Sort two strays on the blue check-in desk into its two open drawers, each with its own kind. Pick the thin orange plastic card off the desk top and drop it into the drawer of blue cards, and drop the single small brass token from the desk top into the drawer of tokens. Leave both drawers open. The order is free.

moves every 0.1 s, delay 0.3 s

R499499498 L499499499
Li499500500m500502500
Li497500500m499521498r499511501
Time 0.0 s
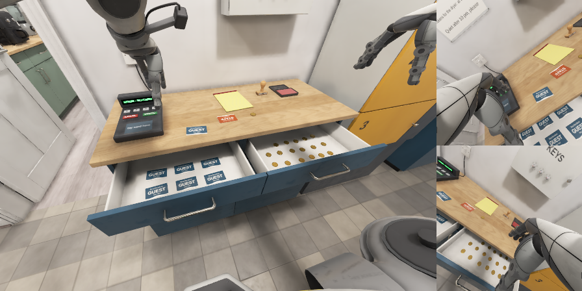C543 R602535352500600500472500596104t509490633i525612635m507613635r489613631e635502246 L461548349500600500528500404104t509510633i525388635m506387635r489387631e389513292

Li494500500m498547484r499545493
Li493500500m500559458r500564468
Lm501543453r501555443
Li497500500m502519466r502526449
hold
Lm500501493r500500492
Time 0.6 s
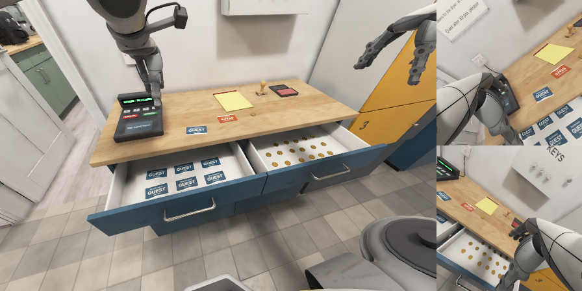C543 R602535352500600500472500596104t509490633i525612635m507613635r489613631e635502245 L461548350500600500528500404076t509510633i518388635m506449598r488451601e389513292

Lm500500495r500500497
Ri499500500m500498500 Lm500500496
Ri497500500m499479498r500489501
Ri494500500m498453484r499455493
Ri493500499m500441458r499436468
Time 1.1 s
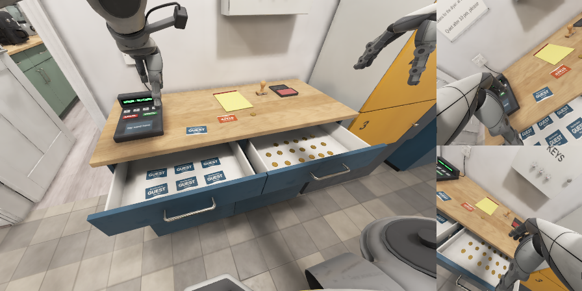C543 R602535352500600500472500596104t509490633i525612635m507612635r489613631e635502245 L461548350500600500528500404074t509510633i516388634m506453581r489456572e389513292

Rm501457453r500445443
Rm502481466r501474448
Rr501494475
Rm500498493r501499493
Rm500500495r501500497
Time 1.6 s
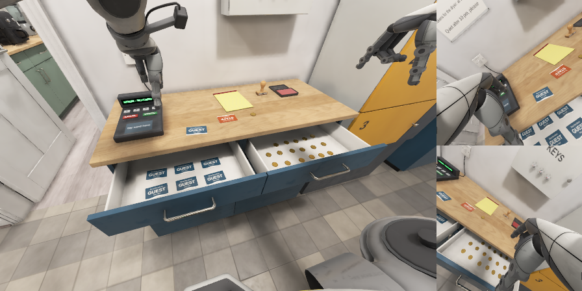C543 R602535352500600500472500596074t509490633i517612634m506548588r488543580e635502245 L461548350500600500528500404074t509510633i516388634m507453580r489456571e389513292

Rm500500496 Lt501497501i500505501
Rr500501498 L503502501t501494501i500508501
L507504505t502491501i500511501
L513509511t502489500i500510500
L518512516t502490500i500510499
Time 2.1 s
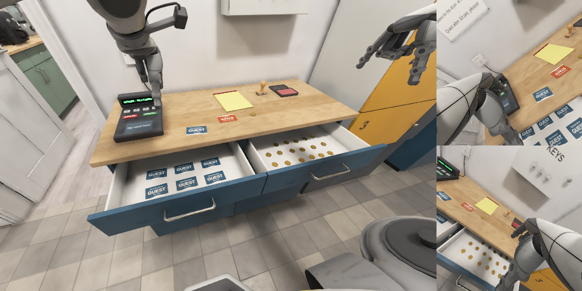C543 R602535352500600500472500596074t509490633i517612634m507547581r490543572e635502246 L461548350500600500528500404071t509509633i516391635m507453580r489456571e389513292

L524517522t502491498i500511495
L529520527t502491495i500511492
L532522529t502490492i499505495
L534523530t501495495i499503496
L534523531t501496496i500500499
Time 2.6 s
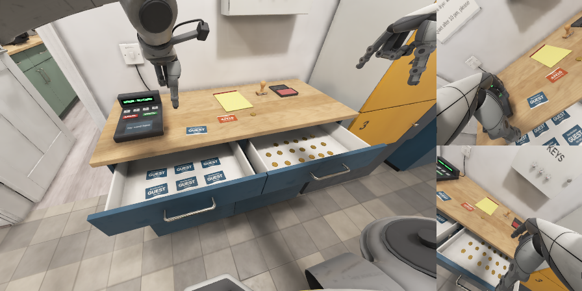C543 R602535352500600500472500596074t509490633i517612634m507547581r489543572e635502246 L472556360500600499528499404043t512491632i517411631m507453580r489456571e400516301

L534523531t500495501i501507498m500500499r500500499
L534523531t500501500i501500499m500500499r501500500
L534523531502500499500t500498500i500502499
L532522530t500491498i501508498m500500498r500500498
L530520527t500499499i499499500m500500501r499500500
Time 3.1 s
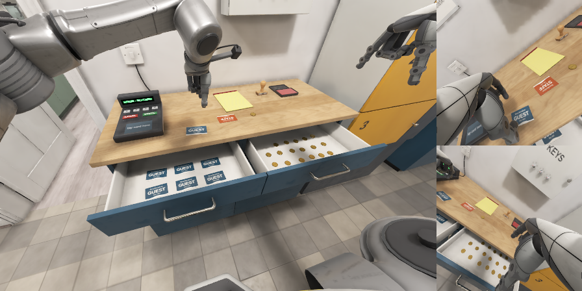C543 R602535352500600500472500596074t509490633i517612634m507547581r489543572e635502245 L488567375500600498528499404033t514483627i516416627m507453580r489456571e416521309

L525516522t500502498m500500501
L520513517t499506499
L513509512r500500501
L508505508t500501500
L504502504
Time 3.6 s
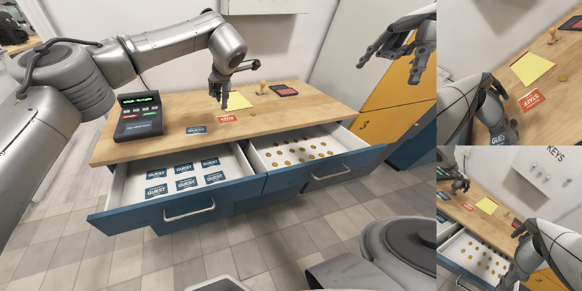C543 R602535352500600500472500596074t509490633i517612634m507547581r489543572e634502245 L504578390500600499528499404033t514483625i516415627m507453580r489456571e439530315

hold
hold
hold
hold
hold
L499498498
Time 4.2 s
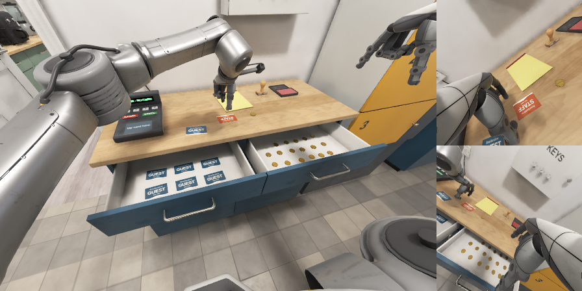C543 R602535352500600500472500596074t509490633i517612634m507547581r489543572e634502245 L507580393500600500528500404034t514484625i516415627m507453580r489456572e443531315

L499498497
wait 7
L500503502
L501509506
L503517511
L504521515
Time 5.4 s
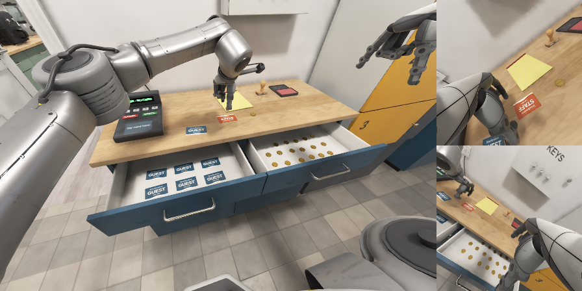C543 R602535352500600500472500596074t509490633i517612634m507547581r489543572e634502245 L507580393500600500528500404034t514484625i516415627m507453580r489456572e443531315

L505525515
L504526512
L502524507501499501500
L500521503
L500518501501500500500
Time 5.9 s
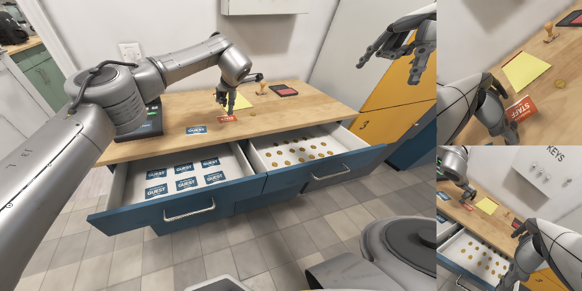C543 R602535352500600500472500596074t509490633i517612634m507547581r489543572e634502245 L509592400500600499528499404034t514484625i516415627m507453580r489456572e451539316

L499515500
L499510499
L499506498
Li501499500
hold
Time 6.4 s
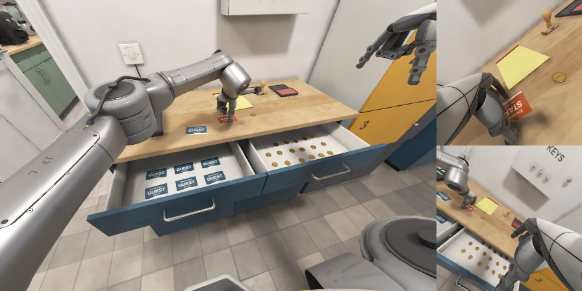C543 R602535352500600500472500596074t509490633i517612634m507547581r489543572e634502245 L510601402500600500528500404035t514484625i516415626m507453580r489456572e453543316

L499505499
hold
Lt500500501
Lt500500502i501500502
Lt500500501i500502500
Lt501496498i501505498
